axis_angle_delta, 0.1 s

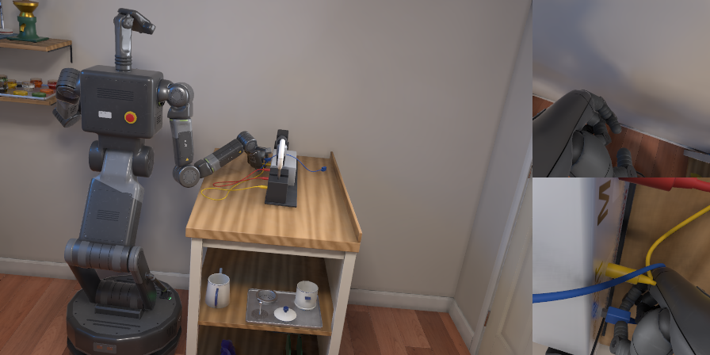R 304 -581 56, 90 -43 -9, -6 7 -100, 1, tips 16 36 106, 18 58 110, 6 45 63, -10 43 56, -22 42 51. L 445 104 162, -1 -54 -84, -66 -63 41, 10, tips 17 -29 106, 17 -65 108, 6 -43 74, -10 -40 66, -22 -39 60. Base. Camera -1966 -690 812, 94 4 -35, 8 -99 9

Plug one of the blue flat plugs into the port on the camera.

right position: -0.1 -0.5 0.2; rotation: -0.14 0.00 -0.99 4.0; gripper: 0.0; thumb: 0.4 2.1 -1.3; index: 0.5 -2.2 -1.7; middle: 0.0 0.0 0.0; ring: 0.0 0.0 0.0; little: 0.0 0.0 0.0
left position: 0.0 0.0 0.0; rotation: 1.00 -0.02 -0.01 0.1; gripper: 1.0; thumb: 0.0 0.0 -0.1; index: 0.0 0.0 0.0; middle: 0.0 0.0 0.0; ring: 0.0 0.0 0.0; little: 0.0 0.0 0.0
base: 0.0 0.0 0.0
